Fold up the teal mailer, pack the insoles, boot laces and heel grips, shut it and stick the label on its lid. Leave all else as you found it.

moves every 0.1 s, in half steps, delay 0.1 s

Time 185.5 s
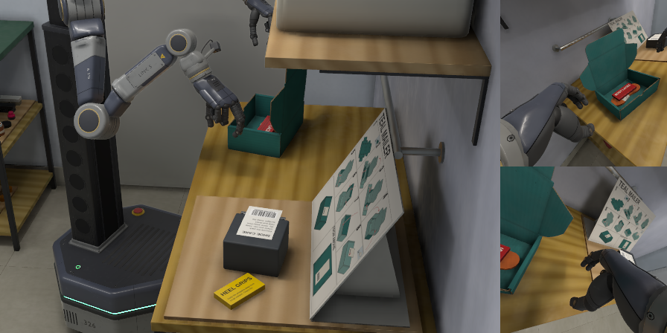C529 R483706664500600500582500442067t515506625i524588625m507588625r490540566l479539559e401705671 L510690780497592461419521555039t515480624i524426625m506426625r490459566l479461559e446659878

R453500407500514500500
R453498407500512500500
R452498409498512499500
R454500410498514499500
R454500410499514502500e477488484
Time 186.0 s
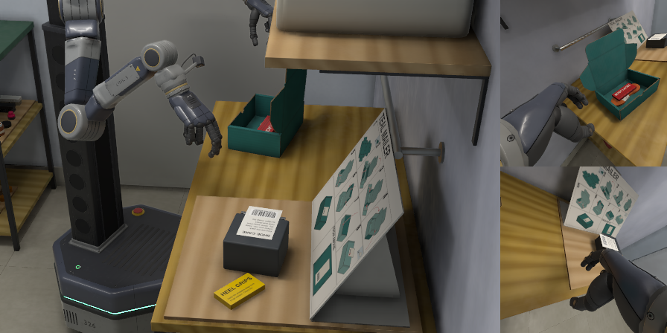C529 R471706641501600500575500434067t515506625i524589625m507588625r490540566l479539559e393705670 L510690780497592461419521555039t515480624i524426625m506426625r490459566l479461559e446659878

R454498410499512502500e477484479
R452498409500512500500e480486481
R453498407498514499500e483486480
R454500410498514499500
R454500410500512500500
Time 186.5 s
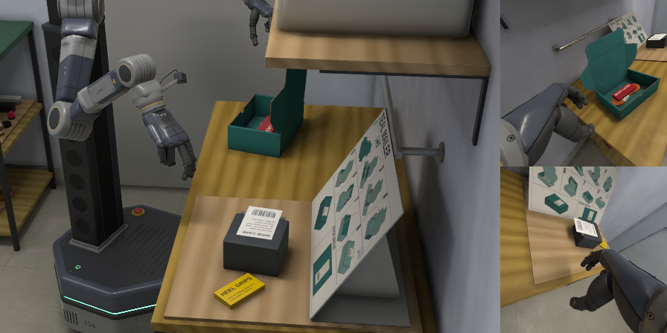C529 R457706613500600500565500424067t515506625i524589625m507588625r490540566l479539559e387701665 L510690780497592461419521555039t515480624i524426625m506426625r490459566l479461559e446659878

R454498410500512500500
R454498410498514499500
R454498410498514499500e490472470
R452498409500514500500e489468468
R452498409498514499500e494466468
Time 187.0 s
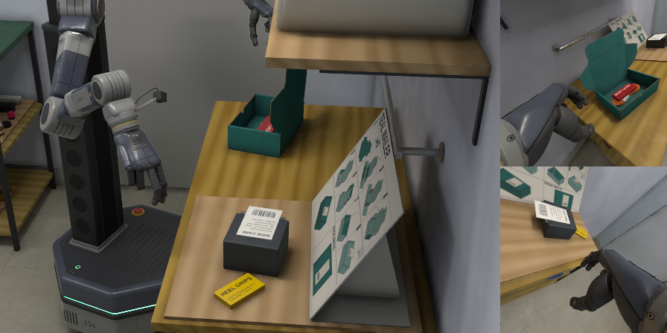C529 R446706590500600501556500417067t515506625i524589625m507588625r490540566l479539559e385695658 L510690780497592461419521555039t515480624i524426625m506426625r490459566l479461559e446659878

R453500411498512499500
R453498411497512501500
R455498410497514501500
R455498410498514499500
R460498419500512500500
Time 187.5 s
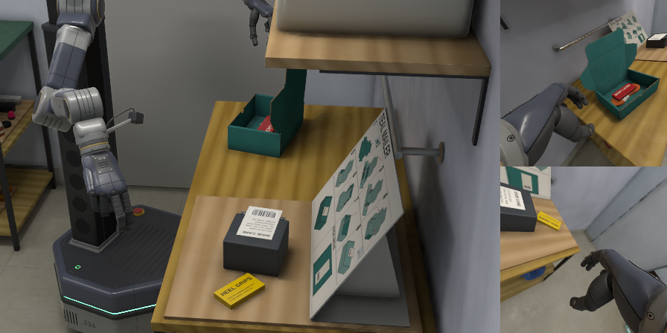C529 R432706562500600501544500410068t515506625i524589625m507588625r490540566l479539559e386681647 L510690780497592461419521555039t515480624i524426625m506426625r490459566l479461559e446659878

R476498454
R493498487
hold
hold
hold
